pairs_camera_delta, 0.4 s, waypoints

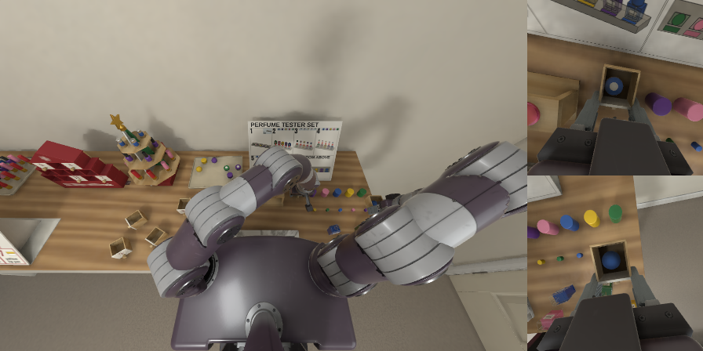R 460 141 703, 0 31 95, 100 -1 0, 52. L 164 88 847, 0 31 95, 100 1 0, 52. Base. Head 0 57. Camera 787, 0 -54 -84

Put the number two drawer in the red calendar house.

R: position x=+0 y=+0 z=+0 grip=-10 | L: position x=+0 y=-14 z=-20 rotation rx=-0.1 ry=+0.0 rz=+0.0 grip=-10 | base forward=+0 left=+0 turn_left=+0.0
